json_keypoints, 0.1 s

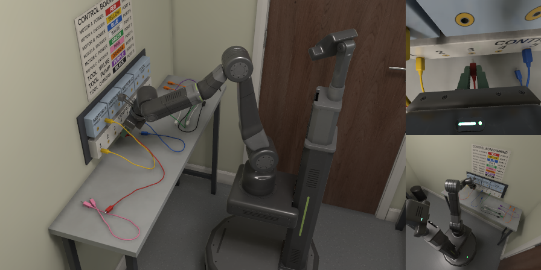R 616 112 111, 52 -1 -86, -1 -100 1, 13. Base. Camera -84 1382 1177, 22 -77 -60, -96 -29 1
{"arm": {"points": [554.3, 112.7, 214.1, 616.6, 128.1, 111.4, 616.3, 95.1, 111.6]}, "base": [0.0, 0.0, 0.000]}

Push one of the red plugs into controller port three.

{"arm": {"points": [558.9, 112.7, 214.4, 621.2, 122.8, 111.8, 621.0, 102.8, 111.7]}, "base": [0.1, 0.2, 0.000]}
